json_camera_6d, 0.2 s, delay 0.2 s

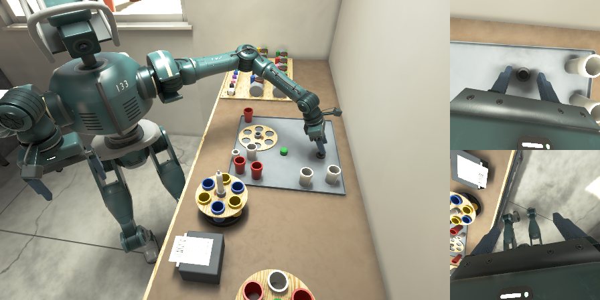R -349 79 593, 6 72 69, -88 36 -30, 110. L 396 -17 1021, 46 74 50, -35 66 -67, 53. Base. Camera 777, -6 -72 -69
{"right": {"position": [-0.349, 0.079, 0.593], "rotation": [0.463, 0.589, -0.662, -0.884, 0.361, -0.297], "gripper": 0.110}, "left": {"position": [0.396, -0.017, 1.021], "rotation": [0.819, -0.131, -0.558, -0.347, 0.661, -0.665], "gripper": 0.053}, "base": [0.000, 0.000, 0.000]}

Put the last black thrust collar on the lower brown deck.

{"right": {"position": [-0.349, 0.079, 0.593], "rotation": [0.463, 0.589, -0.662, -0.884, 0.361, -0.297], "gripper": 0.110}, "left": {"position": [0.395, -0.014, 1.022], "rotation": [0.820, -0.132, -0.557, -0.346, 0.661, -0.666], "gripper": 0.053}, "base": [0.000, 0.000, 0.000]}
